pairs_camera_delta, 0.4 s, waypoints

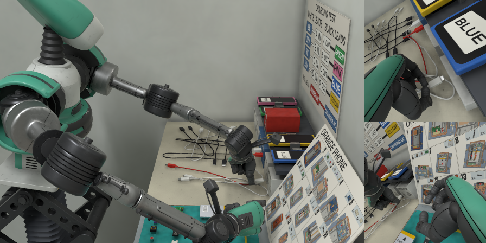R 153 212 1158, -4 0 100, 99 -15 4, 6, tips 17 31 106, 18 62 108, 6 43 74, -10 40 66, -21 39 60. L 213 188 1388, 22 92 33, -3 35 -94, 0, tips 17 -38 107, 19 -52 109, 7 -46 62, -10 -44 55, -22 -42 50. Base. Camera 714, -2 -93 -36

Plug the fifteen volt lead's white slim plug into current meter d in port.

R: position x=+0 y=-1 z=+0 grip=+1 index index_x=+0 index_y=+0 index_z=+0 middle middle_x=+0 middle_y=+0 middle_z=+1 ring ring_x=+0 ring_y=-1 ring_z=+0 little little_x=+0 little_y=+0 little_z=+0 | L: position x=+9 y=-2 z=+0 rotation rx=+0.2 ry=+0.3 rz=+0.2 thumb thumb_x=+2 thumb_y=-10 thumb_z=-6 index index_x=+3 index_y=+10 index_z=-7 middle middle_x=+0 middle_y=+0 middle_z=+0 ring ring_x=+0 ring_y=+1 ring_z=+1 little little_x=+0 little_y=+0 little_z=+0 | base forward=+0 left=+0 turn_left=+0.0
